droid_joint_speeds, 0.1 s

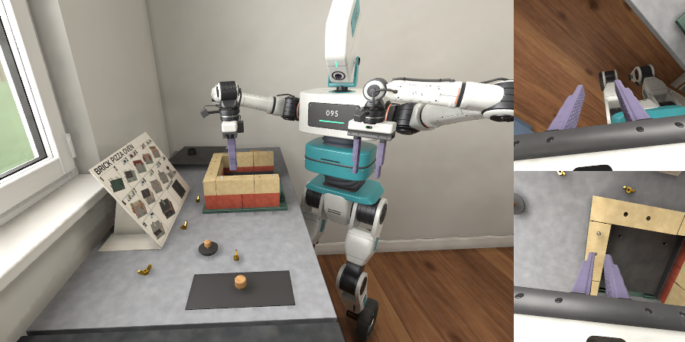R joints 109 45 -93 97 -76 98 102, 468 -222 171, 0 0 -100, -76 -65 0, 19. L joints 119 54 -91 137 118 -93 -96, 273 184 170, -1 0 -100, 0 -100 0, 59. Torso joints 354. Base. Camera 1139 428 521, -72 -58 -37, -62 79 -3

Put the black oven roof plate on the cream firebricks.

[0.18, 0.56, -0.02, 0.34, 0.06, 0.15, -0.63, 0.90, -0.01, 0.01, -0.01, 0.02, -0.02, 0.01, 0.00, 0.54, 0.007, 0.000, 0.000, 0.00]
